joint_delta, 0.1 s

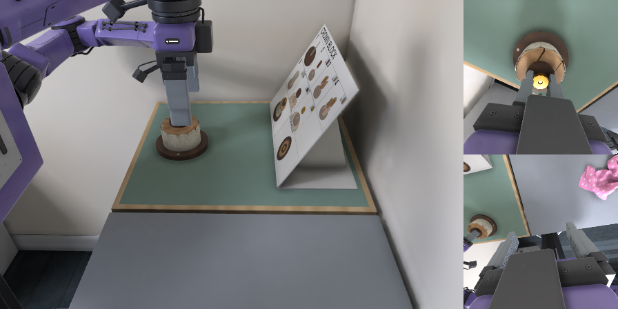R joints 140 1 62 61 104 120 -170, 489 16 343, 0 0 -100, 0 -100 0, 94. L joints 143 91 44 122 -47 -118 92, 397 388 104, 0 0 -100, 35 -94 0, 28. Torso joints 657. Base. Camera 582 -494 614, -4 80 -59, 100 3 -3

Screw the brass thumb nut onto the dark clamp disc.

R500499500499500501499500 L502502496502497502124487 B500500500
